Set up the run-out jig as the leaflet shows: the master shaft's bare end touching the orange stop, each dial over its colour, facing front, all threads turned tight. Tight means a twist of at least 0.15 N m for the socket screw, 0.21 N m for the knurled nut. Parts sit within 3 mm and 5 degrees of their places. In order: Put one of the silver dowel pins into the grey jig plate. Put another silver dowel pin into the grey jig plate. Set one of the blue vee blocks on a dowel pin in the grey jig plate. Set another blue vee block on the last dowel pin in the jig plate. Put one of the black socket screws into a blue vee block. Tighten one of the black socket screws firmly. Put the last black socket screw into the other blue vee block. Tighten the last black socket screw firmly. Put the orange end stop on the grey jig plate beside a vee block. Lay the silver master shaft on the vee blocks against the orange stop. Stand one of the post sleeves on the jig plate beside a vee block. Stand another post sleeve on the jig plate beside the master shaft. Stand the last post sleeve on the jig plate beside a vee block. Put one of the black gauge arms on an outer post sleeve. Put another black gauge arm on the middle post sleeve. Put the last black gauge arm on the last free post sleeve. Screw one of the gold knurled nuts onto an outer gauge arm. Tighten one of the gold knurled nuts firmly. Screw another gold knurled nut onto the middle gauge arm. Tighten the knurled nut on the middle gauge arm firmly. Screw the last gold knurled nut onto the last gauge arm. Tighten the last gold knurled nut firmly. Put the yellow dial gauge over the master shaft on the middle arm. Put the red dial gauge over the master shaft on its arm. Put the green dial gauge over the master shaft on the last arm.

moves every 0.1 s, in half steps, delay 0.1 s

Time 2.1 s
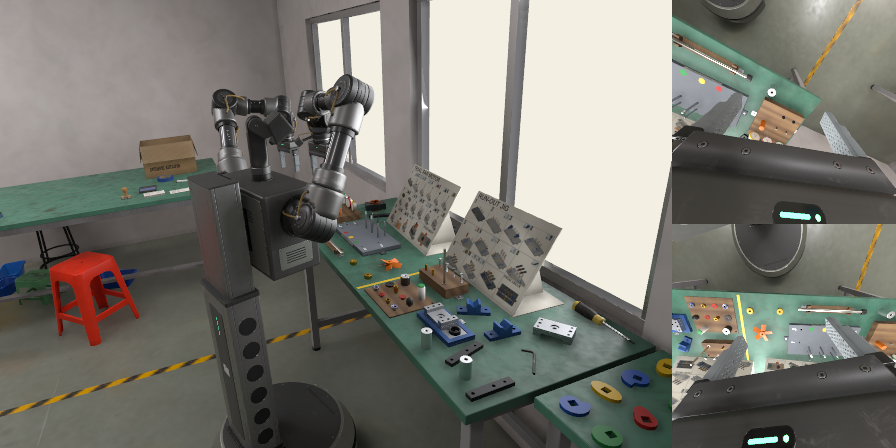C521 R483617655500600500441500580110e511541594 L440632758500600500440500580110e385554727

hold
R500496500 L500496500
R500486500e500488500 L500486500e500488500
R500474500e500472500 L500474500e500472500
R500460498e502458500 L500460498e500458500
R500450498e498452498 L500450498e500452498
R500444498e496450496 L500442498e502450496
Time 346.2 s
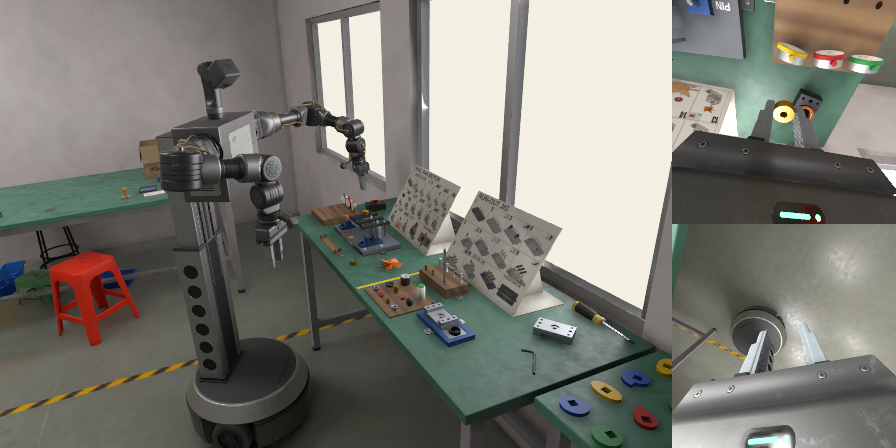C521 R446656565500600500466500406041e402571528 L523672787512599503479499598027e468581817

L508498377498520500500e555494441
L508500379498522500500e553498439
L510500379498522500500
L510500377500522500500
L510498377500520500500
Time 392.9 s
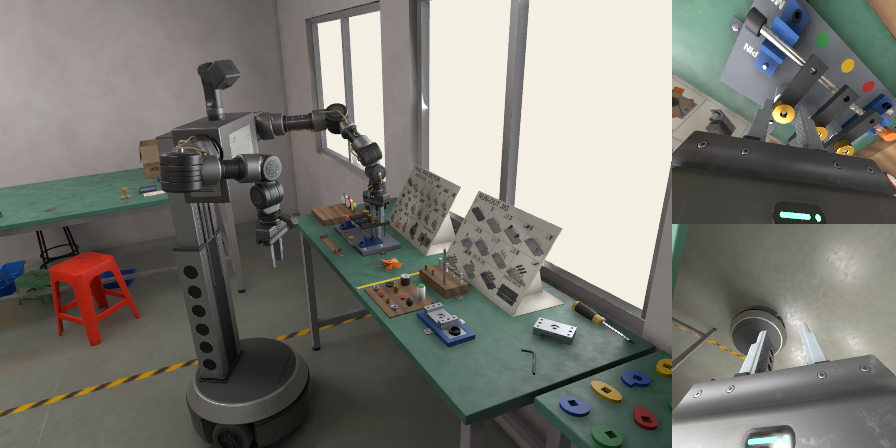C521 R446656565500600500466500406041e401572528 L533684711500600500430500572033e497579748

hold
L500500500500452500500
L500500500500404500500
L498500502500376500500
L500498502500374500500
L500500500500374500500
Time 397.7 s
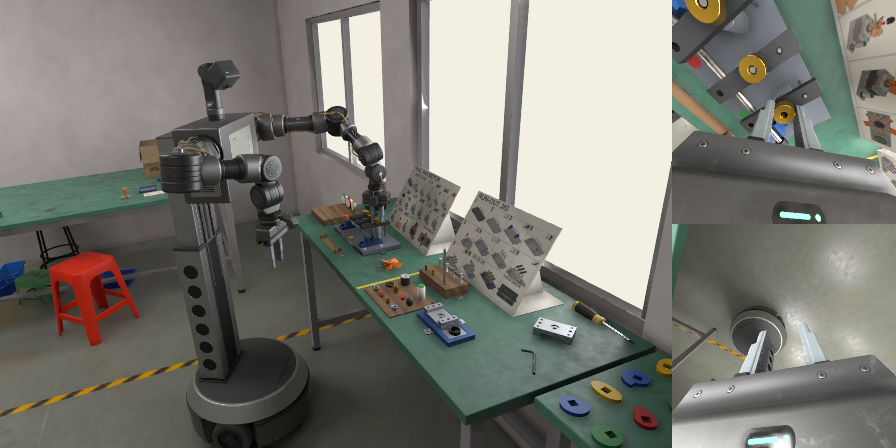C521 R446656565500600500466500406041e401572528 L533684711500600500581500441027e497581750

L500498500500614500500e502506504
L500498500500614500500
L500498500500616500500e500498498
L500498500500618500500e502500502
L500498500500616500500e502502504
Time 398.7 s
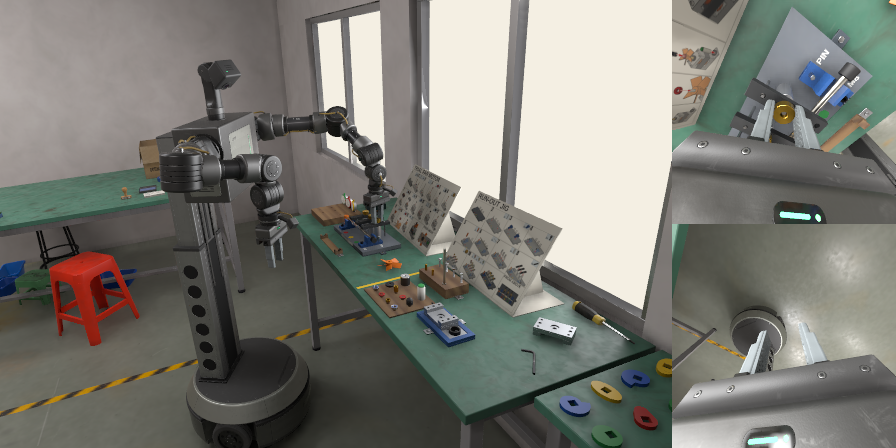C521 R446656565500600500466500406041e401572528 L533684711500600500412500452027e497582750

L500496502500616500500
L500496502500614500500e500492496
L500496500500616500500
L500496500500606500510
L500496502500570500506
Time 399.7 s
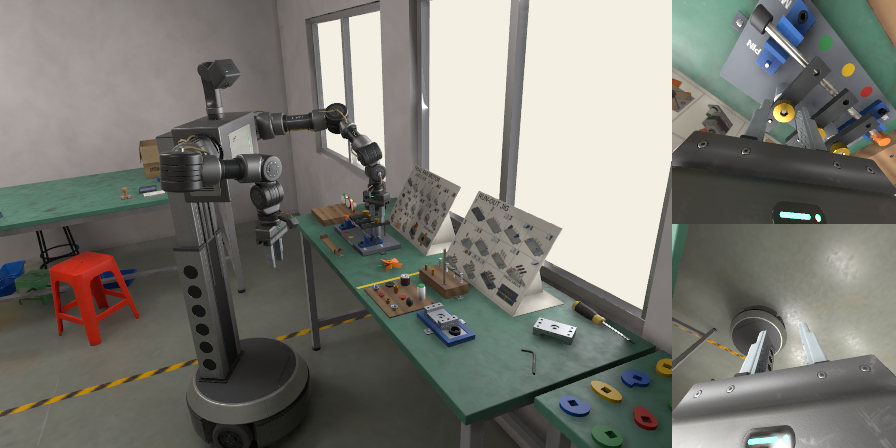C521 R446656565500600500466500406041e402571528 L533684711500600500425500567033e497579748

hold
hold
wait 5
L500502500500452500500
L500502500500404500500
L500502502500378500500
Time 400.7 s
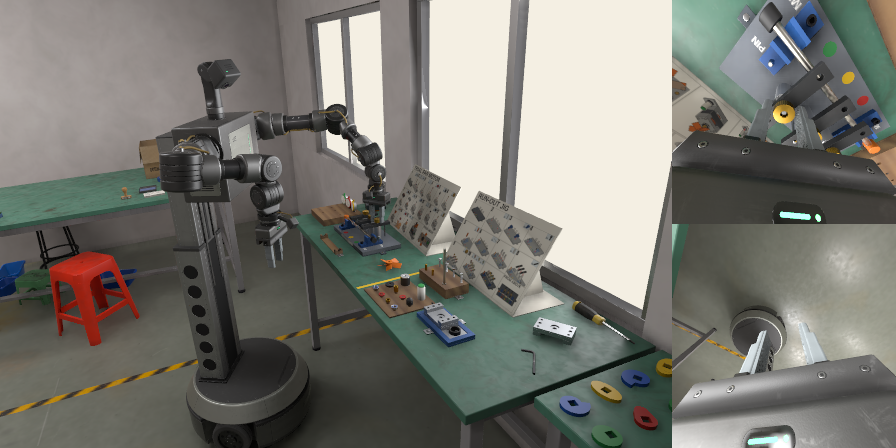C521 R446656565500600500466500406041e402571528 L533684711500600500408500540033e497581749

L500500502500376500500
L500500500500374500500
L500500500500374500500
L500500500500376500500
L498500500500378500500
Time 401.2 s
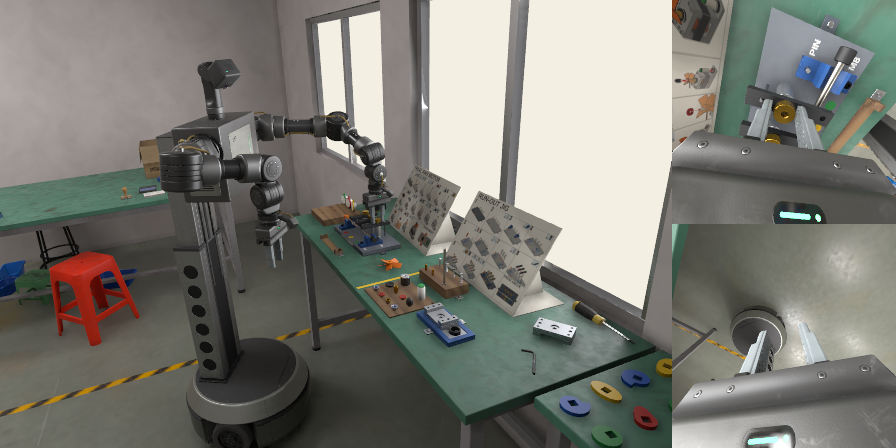C521 R446656565500600500466500406041e402571528 L533684711500600500422500437033e497589753

L500500500500376500500
L500500500500374500500e500514504
L500502500500376500500e502498498
L500498500500378500500
L500498500502376500500e498500498
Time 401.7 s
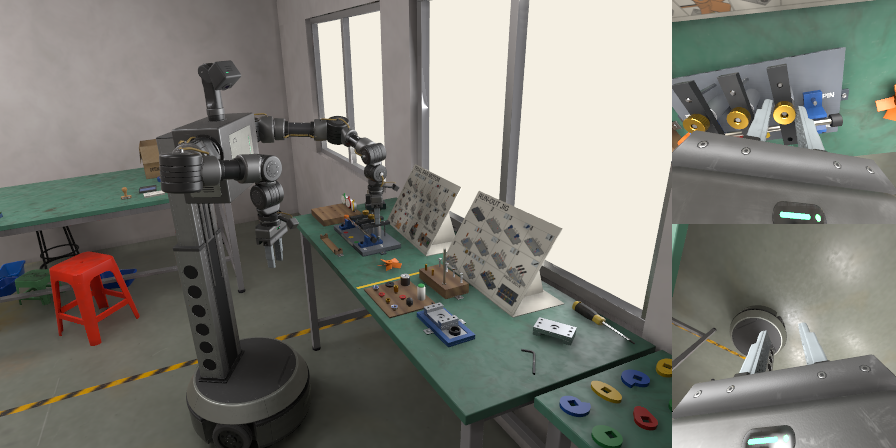C521 R446656565500600500466500406041e401572528 L533684711500600500518500402033e496592754

L498502502502376500500e500496496
L500500498500376500500e500496498
L500500500500376500500e500496498
L500500502500376500500e500500500
L500498502500374500500e500500502
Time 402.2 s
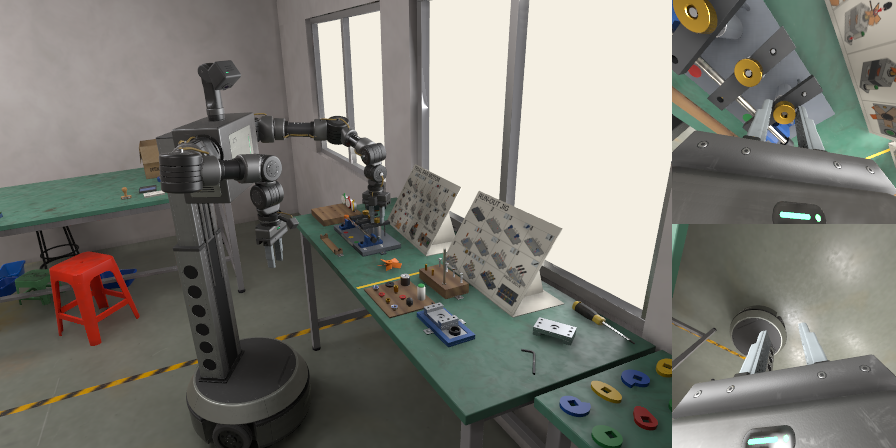C521 R446656565500600500466500406041e401572528 L533684711500600500596500471033e496591754

L498500500500376500500e498500502
L500500500500376500500e498498500
L500500500500376500500e500500498
L500500500500374500500e500498498
L500500500500374500500
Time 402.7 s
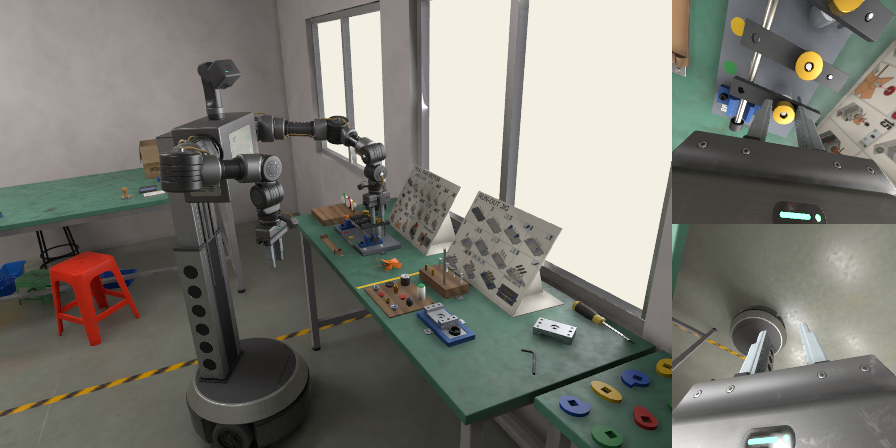C521 R446656565500600500466500406041e402571528 L533684711500600500570500571033e496591754

L500498500500376500500e500500500
L498502502500376500500
L500498500500384500467
L498500500500422500500
hold
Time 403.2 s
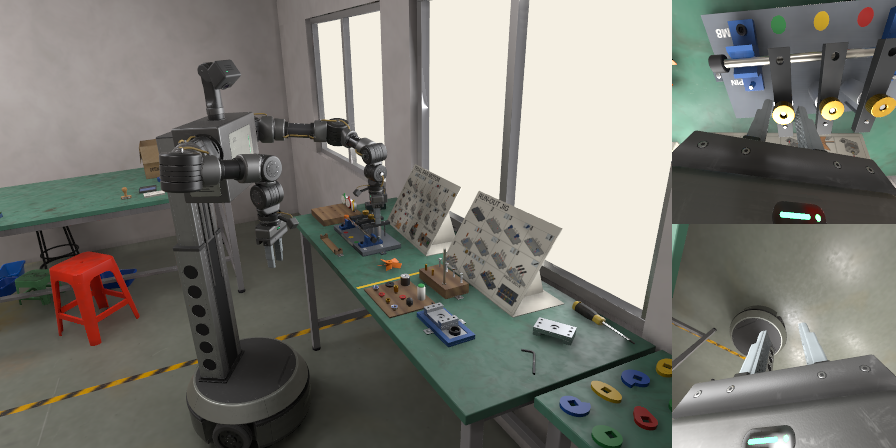C521 R446656565500600500466500406041e401571528 L533684711500600500482500598028e496594754

hold
L500500502500500500500
hold
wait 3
L500500500500544500500e500488500
L500500500500590500500
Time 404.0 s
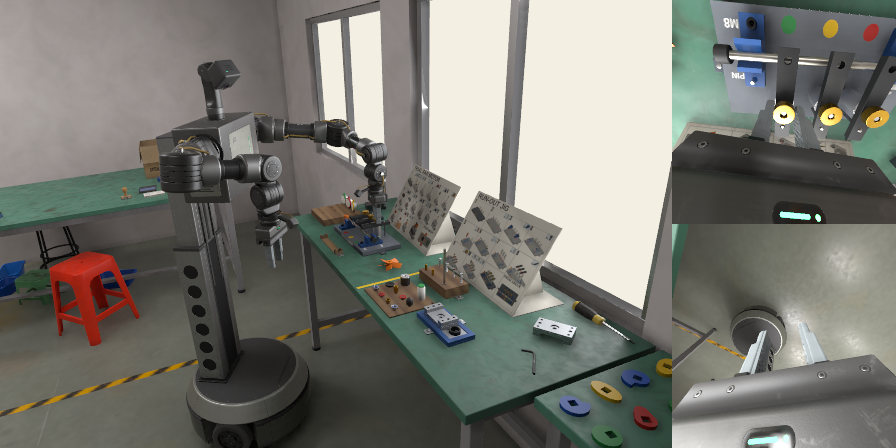C521 R446656565500600500466500406041e401572528 L533684711500600500489500599027e496594754

L500500500500614500500e502472494
L500500500500616500500
L500500500500616500500
L500500500500616500500
L500500500500616500500e501470490
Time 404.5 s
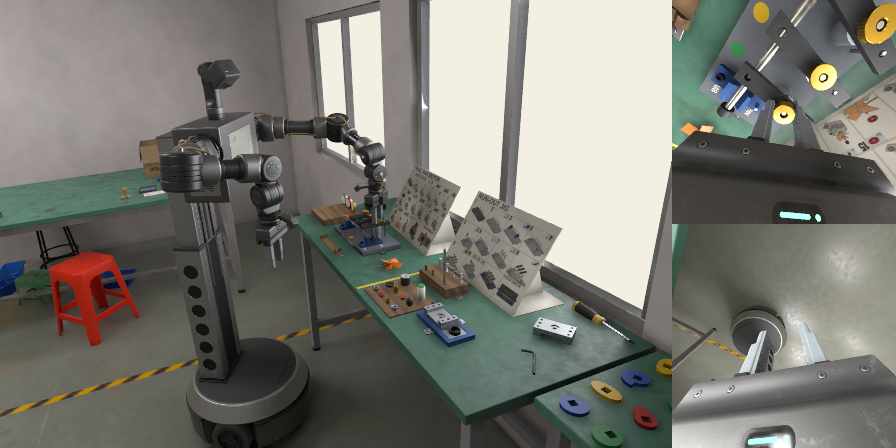C521 R446656565500600500466500406041e402571528 L533684711500600500577500564027e497588753

L500500500500616500500
L500500500500618500500
L500500500500614500500
L500500500500616500500e500488494
L500500500500616500500e502498500
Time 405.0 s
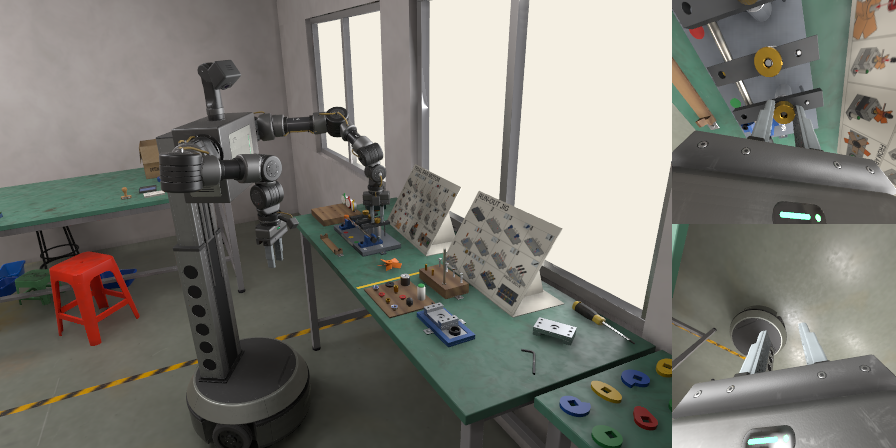C521 R446656565500600500466500406041e401572528 L533684711500600500595500468027e497582750

L498500500500616500500e500502502
L498500500500616500500e500498500
L498500500500614500500e500500500
L498500500500616500500e500504502
L498500500500616500500
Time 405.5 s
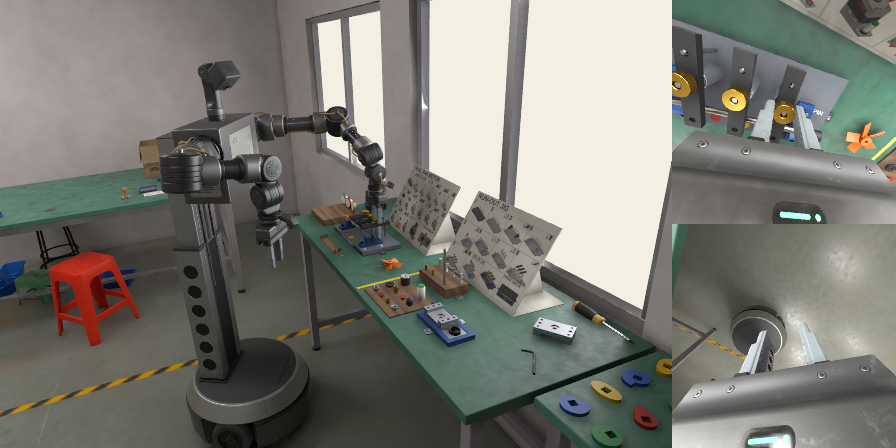C521 R446656565500600500466500406041e401572528 L533684711500600500524500403027e497582750

L498500500500616500500e500496496
L498500500502614500500e502506500
L498498502500616500500e500506506
L498498502500616500500
L498498502500616500500e500496500
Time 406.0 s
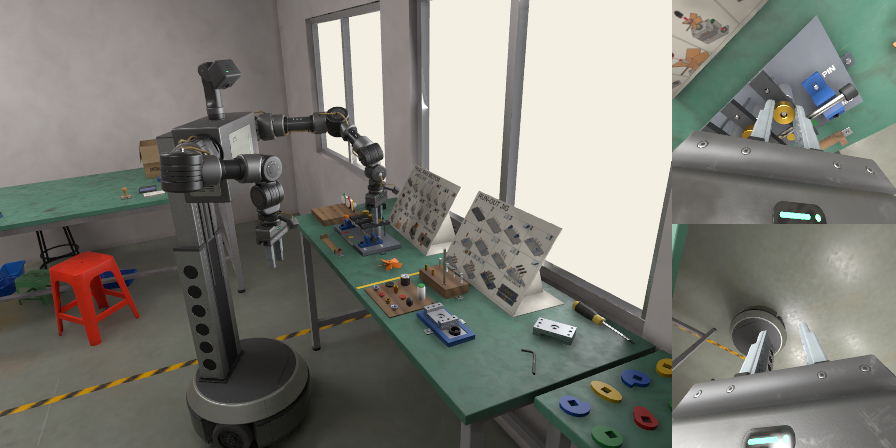C521 R446656565500600500466500406041e402571528 L533684711500600500430500428027e497581750

L498498502500616500500e500504504
L498498502500614500500e500502504
L498498502500614500500e498500498
L500498502500616500500e502500500
L500498502500616500500
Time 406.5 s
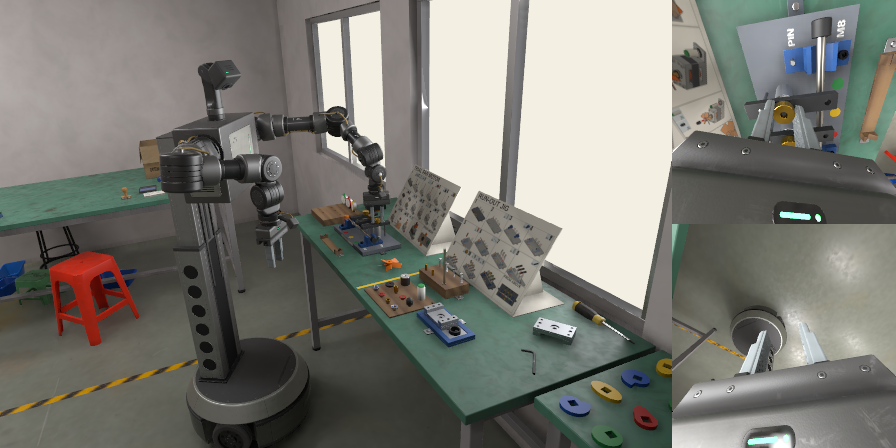C521 R446656565500600500466500406041e401572528 L533684711500600500402500521027e497582750

L500498502500608500510
L500498502500570500506
L500498502500530500500
hold
hold
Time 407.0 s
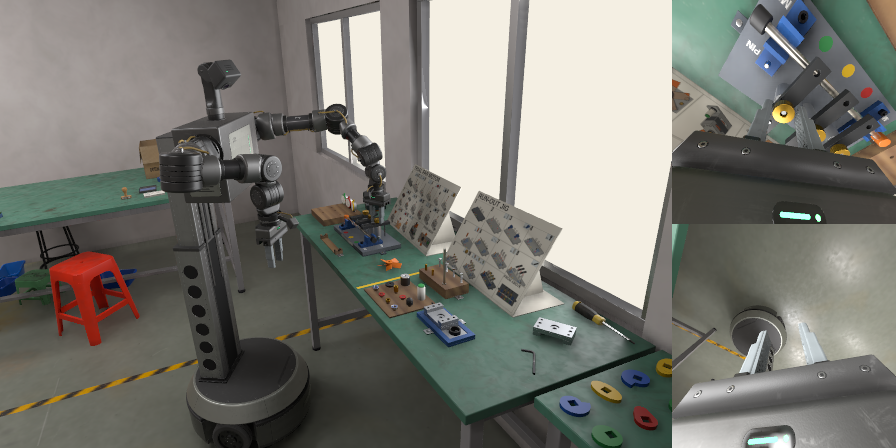C521 R446656565500600500466500406041e401571528 L533684711500600500426500567033e497579748

hold
hold
L500502500500450500500
L500502500500402500500
L500502500500378500500
L500500502500376500500
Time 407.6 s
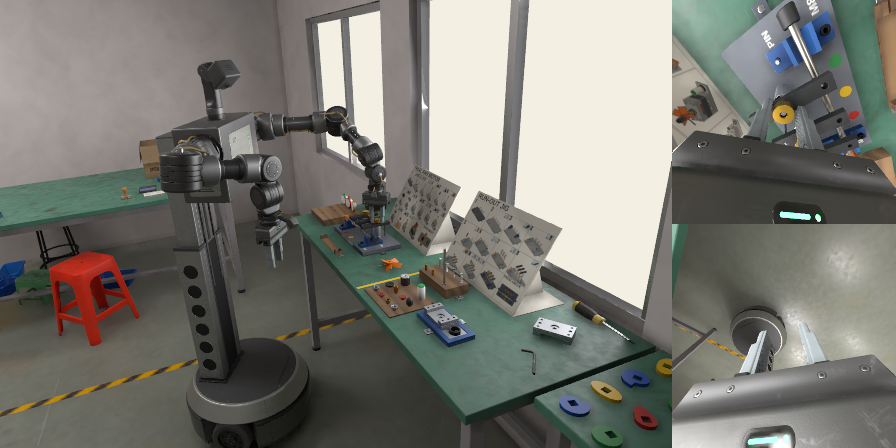C521 R446656565500600500466500406041e401571528 L533684711500600500402500519033e497583751

L500500500500376500500
L500500500502376500500
L500500500502376500500
L498500500500378500500
L500500500500376500500e496520508
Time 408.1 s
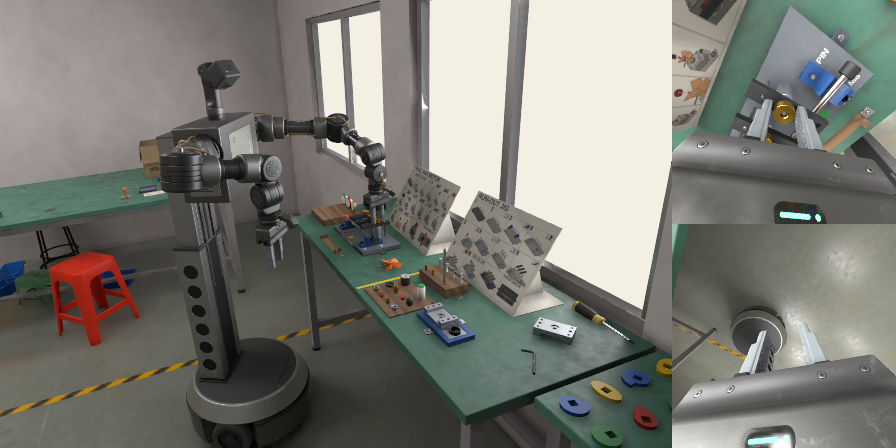C521 R446656565500600500466500406041e401571528 L533684711500600500437500422033e496591753

L500500500500376500500e500506500
L500500500500376500500e500502500
L500500500500378500500e500502502
L500500500500376500500e500504502
L500498500500376500500e502498498
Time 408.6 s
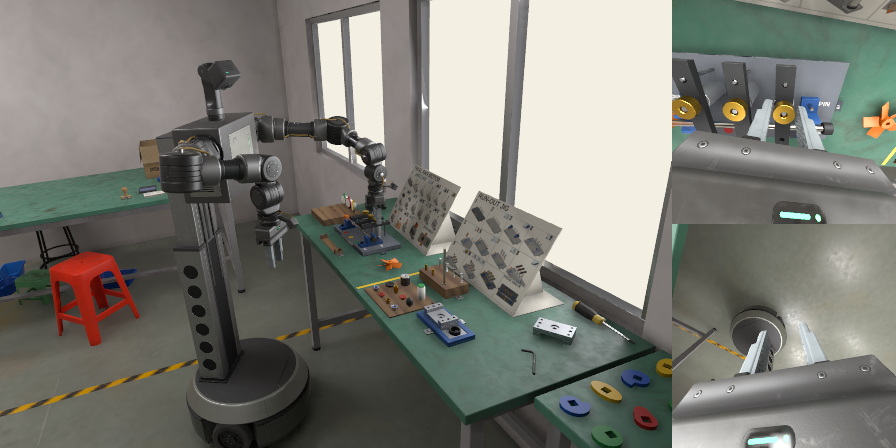C521 R446656565500600500466500406041e401572528 L533685711500600500540500408033e496592754

L500498502500376500500e502496498
L498502502500376500500e500504502
L498502500500376500500e500504502
L500500500500376500500e500498500
L500498500500376500500e502496498
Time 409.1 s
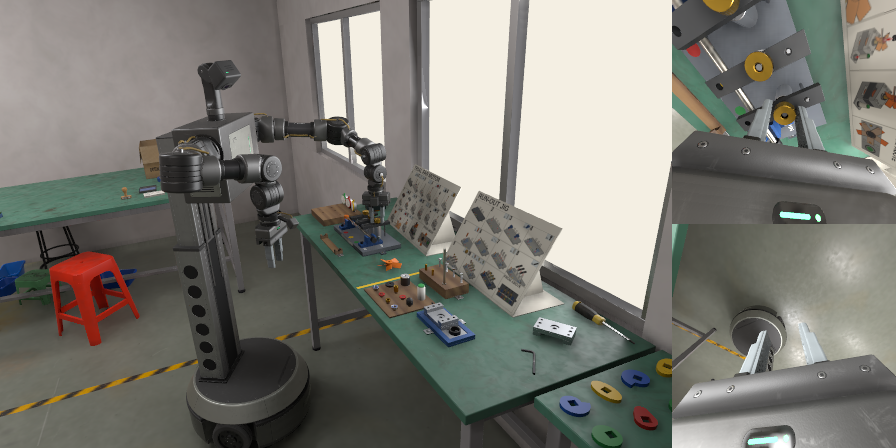C521 R446656565500600500466500406041e401572528 L533685711500600500600500492033e496592754

L500500500500376500500e502498496
L500500500500376500500e500500498
L500498500500374500500e500500498
L498500500500376500500e500504500
L500500500500376500500e498508502
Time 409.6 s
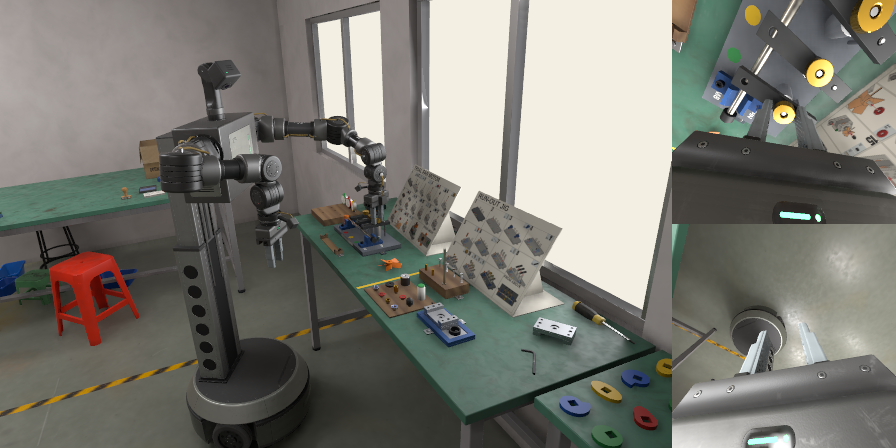C521 R446656565500600500466500406041e401572528 L533684711501600500553499585033e496592754

L500500500498376500500
L500500500498382500467e500518502
L500500502500422500500
hold
L500500500500494500500
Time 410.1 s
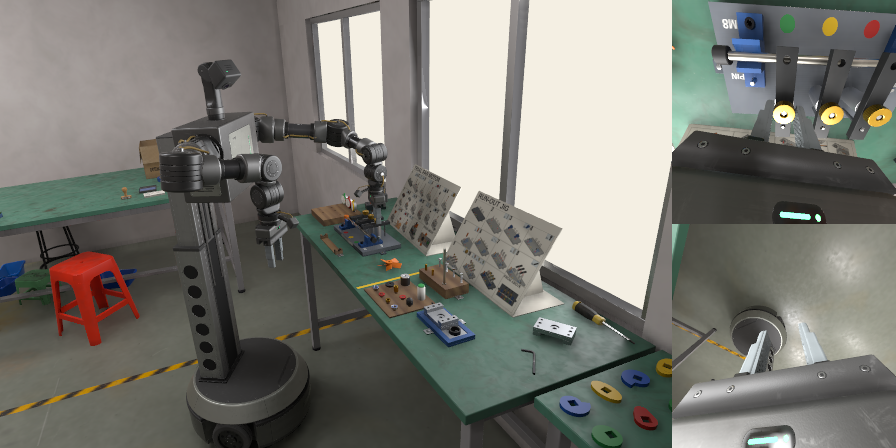C521 R446656565500600500466500406041e401571528 L533684711500600500479500598027e496595754

hold
hold
hold
hold
L500500500500546500500
L500500500500590500500
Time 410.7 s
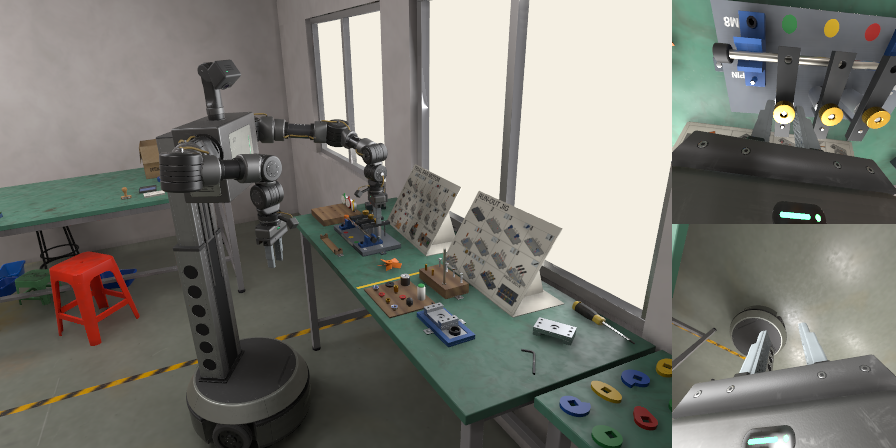C521 R446656565500600500466500406041e401571528 L533684711500600500488500599027e496594754

L500500500500614500500
L500500500500616500500e502470494
L500500502500618500500
L500500502500616500500
L500500502500616500500
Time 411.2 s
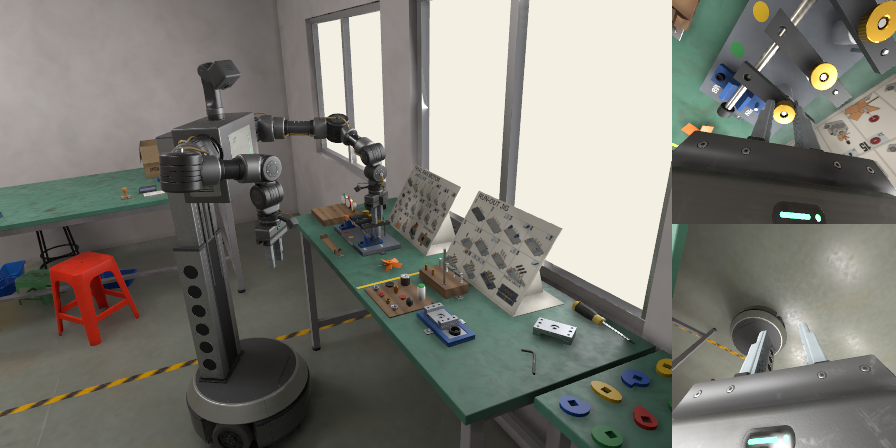C521 R446656565500600500466500406041e401572528 L533684711500600500577500564027e497588753

L500500502500616500500
L500500502500616500500e501468486
L500500502500614500500
L500500502500616500500e502482492
L500500502502616500500e502496496
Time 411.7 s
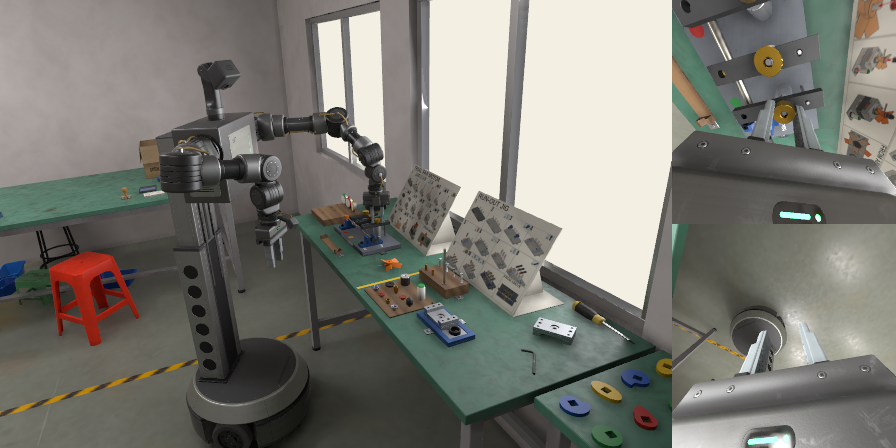C521 R446656565500600500466500406041e401572528 L533685711500600500595500468027e497582750

L500500502500616500500e502500500
L500500502500616500500e500500498
L500500502500616500500e502500500
L500500502500616498500e500498502
L500498502500616498500e500498504
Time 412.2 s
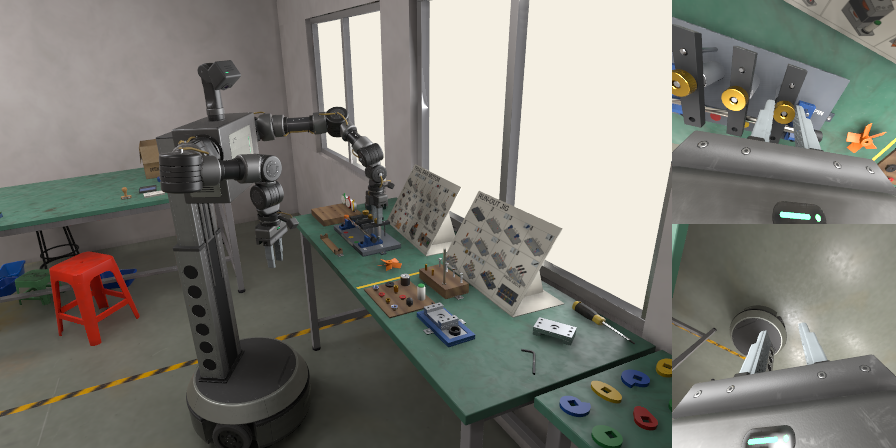C521 R446656565500600500466500406041e401572528 L533685711500600500523500403027e497582750

L500498502500614500500e500504502
L500498500500616500500
L500498500500616500500e502496498
L500498500500616500500e502502502
L500498500500616500500e500506504
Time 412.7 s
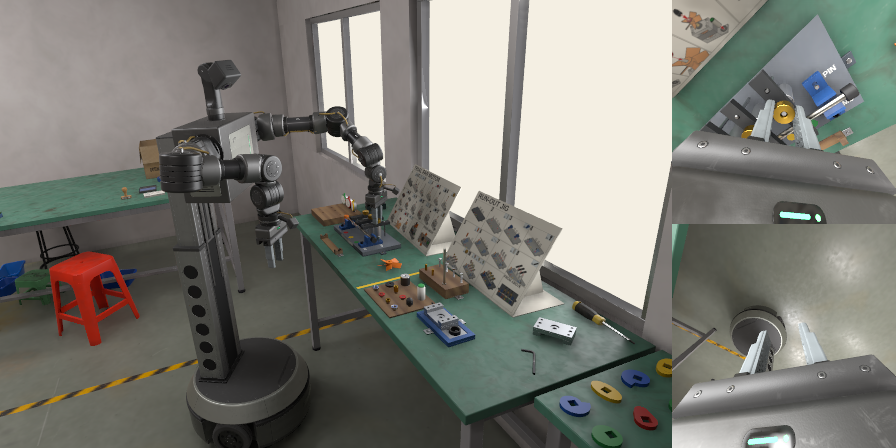C521 R446656565500600500466500406041e401572528 L533685711500600500430500428027e497582750

L500498502500616500500
L500498502500616500500e500494498
L500498500500614500500e502504504
L500498500500616500500
L500498500500618500500
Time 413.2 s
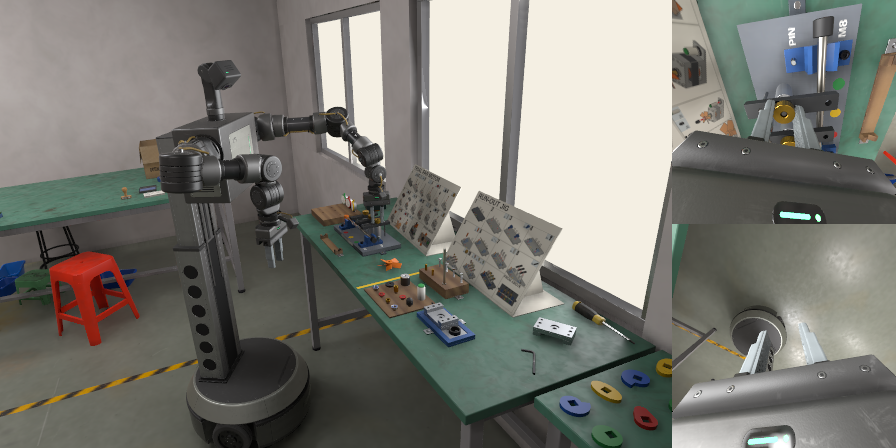C521 R446656565500600500466500406041e401572528 L533685711500600500402500521027e497582750

L500498500500608500510
L498498500500570500506
L498498500500530500500
hold
L500500502
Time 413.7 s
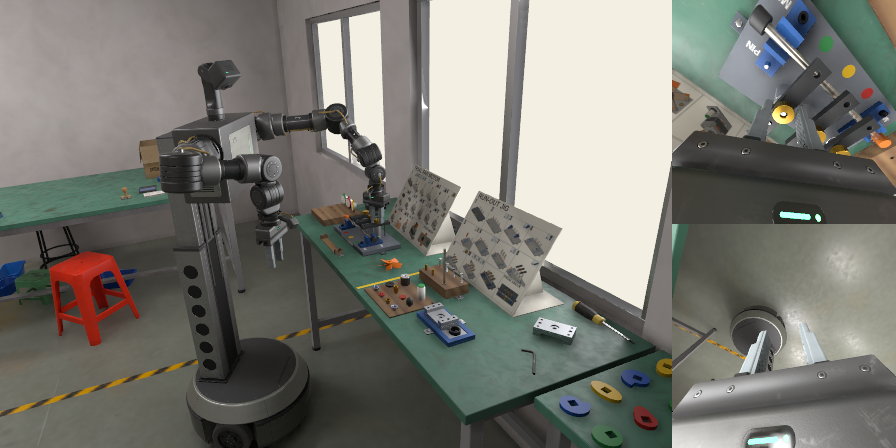C521 R446656565500600500466500406041e401572528 L533684711500600500426500567033e497579748

hold
hold
hold
hold
L500500500500452500500
L500502500500402500500
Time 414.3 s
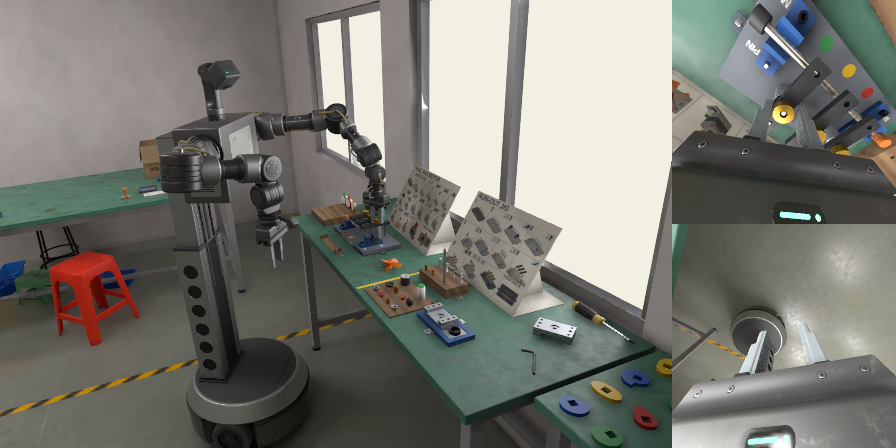C521 R446656565500600500466500406041e401572528 L533685711500600500424500565033e497579748

L500502500500378500500
L500500502500376500500
L500500502500376500500
L500500500500376500500
L500500500500374500500
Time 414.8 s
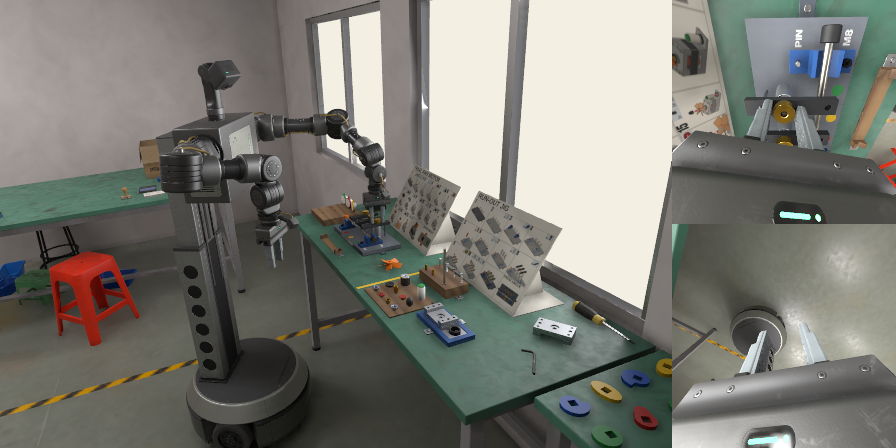C521 R446656565500600500466500406041e401572528 L533685711500600500406500466033e497587752

L500500500500376500500
L500500500500376500500
L498500500500374500500e498516506
L498500500500376500500e500504502
L500500500500376500500e500498500
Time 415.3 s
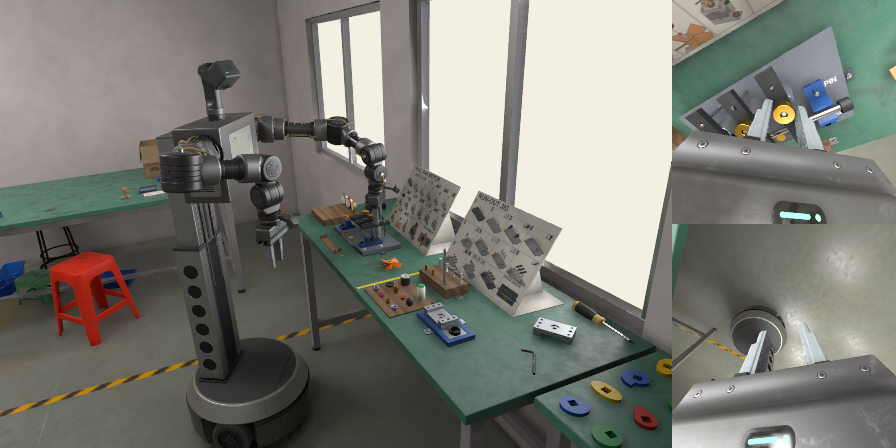C521 R446656565500600500466500406041e401572528 L533685711500600500487500401033e496592754

L500500500500376500500e500498500
L500500500500376500500e502500498
L500500502500374500500e502502500
L500500500500374500500e500500500
L498500500500376500500e502500498
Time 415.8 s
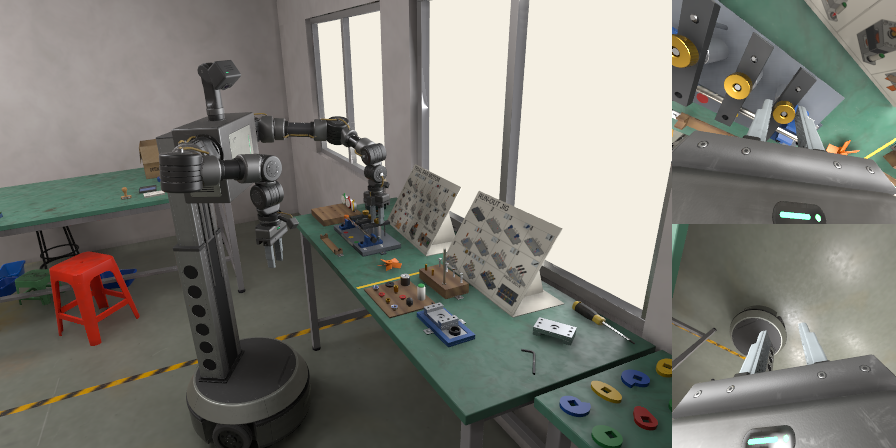C521 R446656565500600500466500406041e401572528 L533685711500600500582500442033e496592754

L500498500500378500500e500502500
L500500500500376500500e500498498
L500500502500374500500e500500500
L500498500500376500500e500496498
L498500500500376502500e500498496
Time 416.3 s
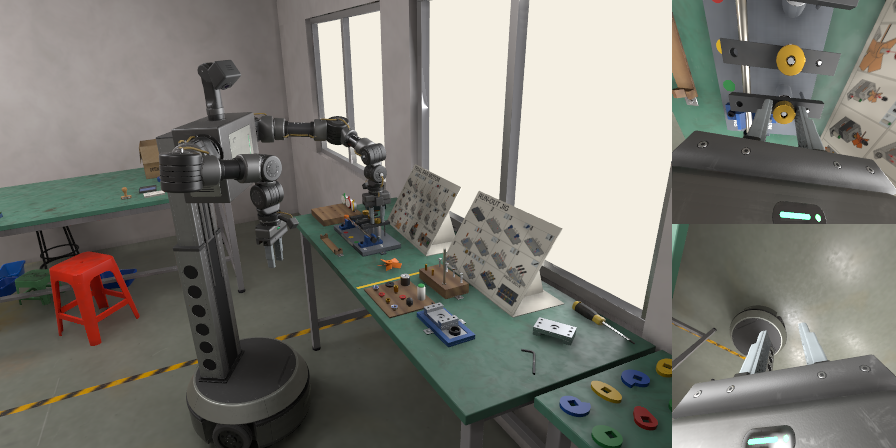C521 R446656565500600500466500406041e401572528 L533685711501600500590499544033e496592754

L500500500500374500500e500500498
L500500500500376500500e498502502
L500500500500376500500
L500498500500382500467e498514502
L500502502500422500500
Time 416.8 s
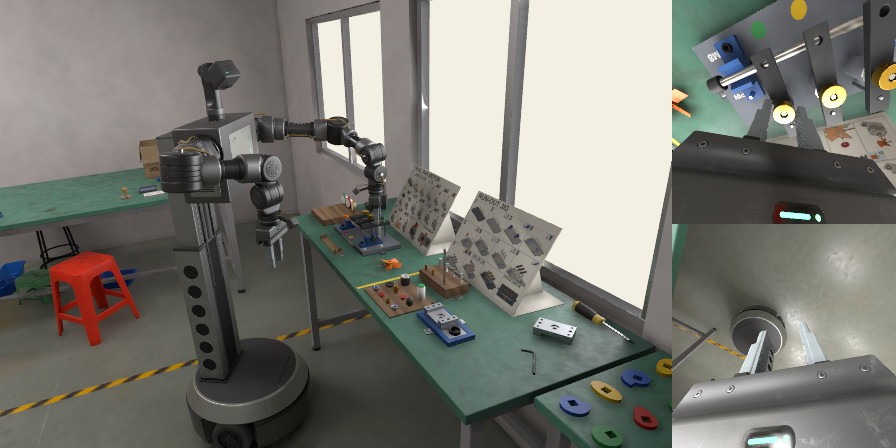C521 R446656565500600500466500406041e401572528 L533685711500600500503500600033e496594754

L500500502
hold
hold
hold
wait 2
L500500500500544500500
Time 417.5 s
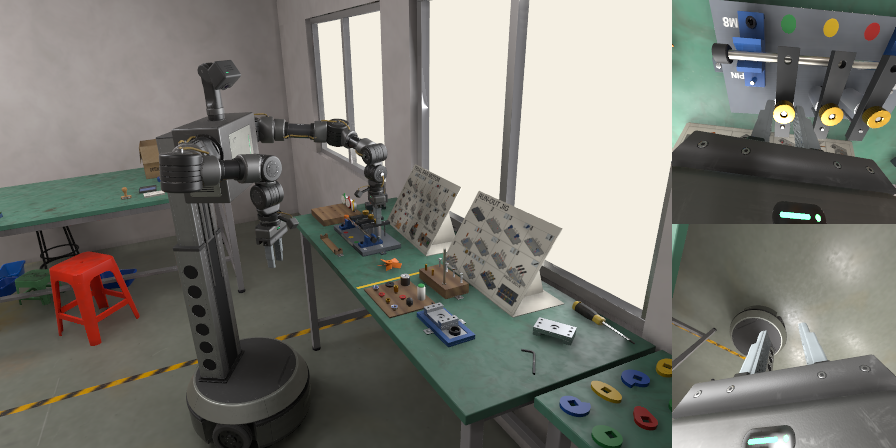C521 R446656565500600500466500406041e401572528 L533685711500600500479500598027e496594754

L500500500500588500500
L500500500500614500500
L500500500500614500500e500472496
L500500500500616500500
L498500502500616500500
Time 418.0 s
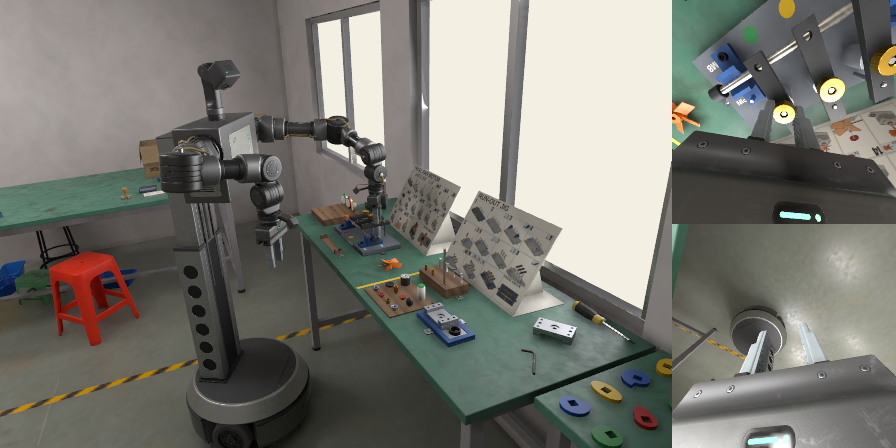C521 R446656565500600500466500406041e401572528 L533685711500600500555500584027e497589753

L498500502500616500500e504472492
L498500502500614500500
L500500502500616500500
L500500502500616500500
L500500502500616500500e500488494
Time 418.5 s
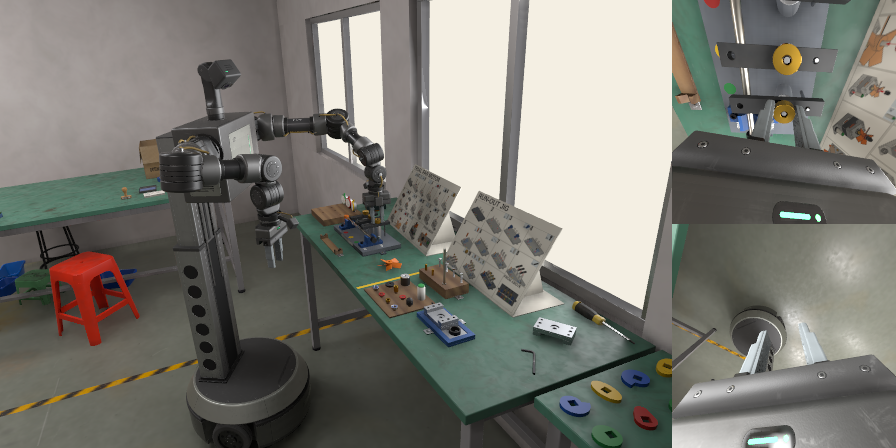C521 R446656565500600500466500406041e401571528 L533685711500600500600500498027e497583750

L500500502502616500500e502496496
L500500502502614500500e502506500
L500500502500614500500e500504502
L500500502500614500500
L500500502500616500500e500498498
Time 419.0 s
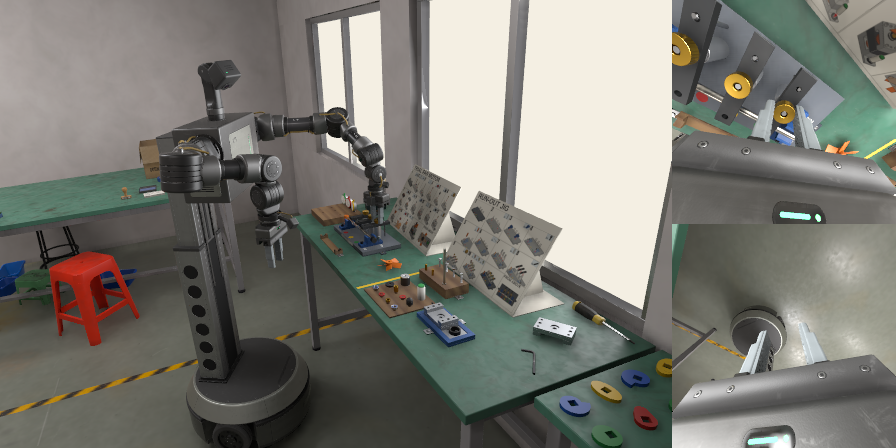C521 R446656565500600500466500406041e401572528 L533685711500600500552500414027e497582750

L500500502500616500500e502502502
L500500502500616500500e500502500
L500500502500616500500e502500500
L500500500500616500500e502502500
L500500500500614500500e502502500
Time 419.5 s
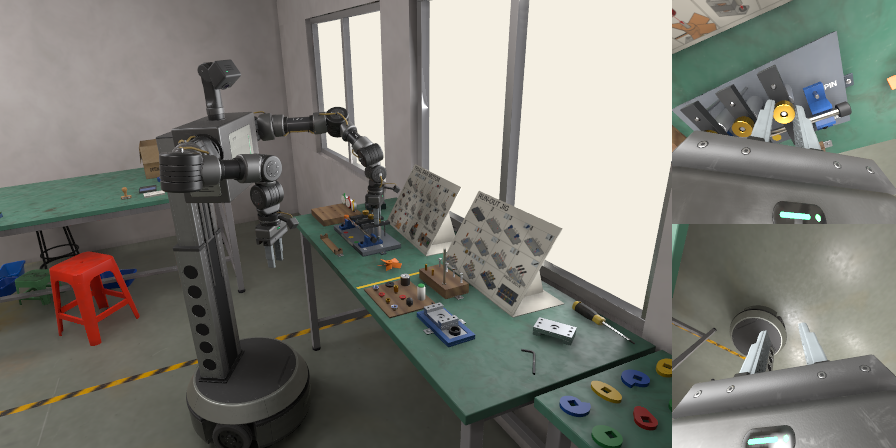C521 R446656565500600500466500406041e401572528 L533685711500600500455500411027e497583750

L500500500500616500500e500500498
L500500500500616500500e502502500
L500500502500616500500
L500500500500616500500e502494498
Re500500500 L500500500500616500500e500500502
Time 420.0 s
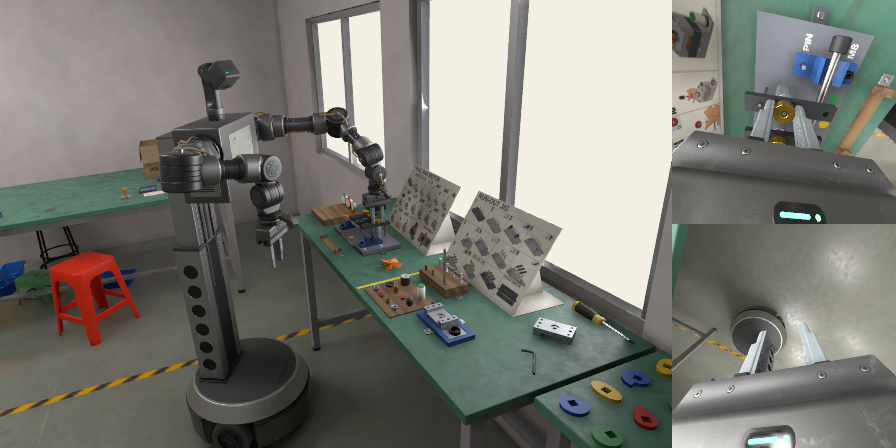C521 R446656565500600500466500406041e401572528 L533685711500600500400500490028e497582749

L500500500500616500500
L498500500500612500500
L498500500500572500500
L498498500500532500500
hold
